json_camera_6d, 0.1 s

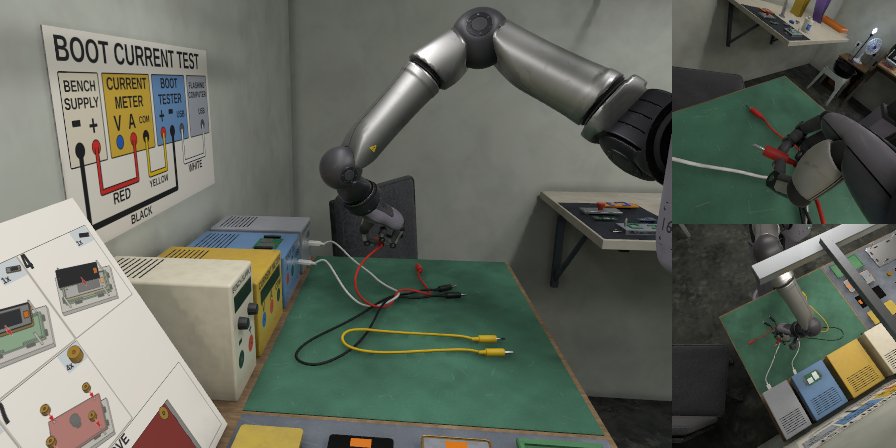R 81 42 968, -12 78 61, 99 1 17, 0, tips 13 29 90, 16 46 91, 6 37 53, -8 35 48. Base. Camera 1200, -1 -96 -26
{"arm": {"position": [0.081, 0.042, 0.968], "rotation": [-0.124, -0.620, 0.775, 0.985, 0.014, 0.169], "gripper": 0.000, "thumb": [0.013, 0.029, 0.090], "index": [0.016, 0.046, 0.091], "middle": [0.006, 0.037, 0.053], "ring": [-0.008, 0.035, 0.048]}, "base": [0.000, 0.000, 0.000]}

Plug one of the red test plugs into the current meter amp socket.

{"arm": {"position": [0.058, 0.046, 0.925], "rotation": [-0.392, -0.585, 0.709, 0.881, -0.017, 0.473], "gripper": 0.000, "thumb": [0.018, 0.048, 0.078], "index": [0.020, 0.028, 0.077], "middle": [0.006, 0.037, 0.053], "ring": [-0.008, 0.035, 0.048]}, "base": [0.000, 0.000, 0.000]}
